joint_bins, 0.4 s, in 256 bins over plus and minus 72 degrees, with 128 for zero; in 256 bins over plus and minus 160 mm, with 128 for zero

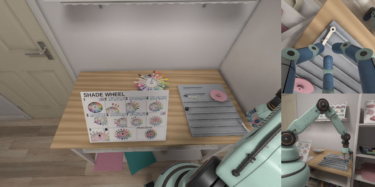R joints 72 38 105 5 31 -159, 143 -494 98, -1 -9 -100, 11 99 -9, 16, tips 0 -16 147, 14 8 147, -14 8 146. Torso joints 314. Base. Camera 41 186 741, 59 -20 -78, -33 -95 0

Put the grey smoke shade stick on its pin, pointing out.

127 133 127 127 124 130 30 128 128 128 128 128 128 128 128 128 128 128 128 128
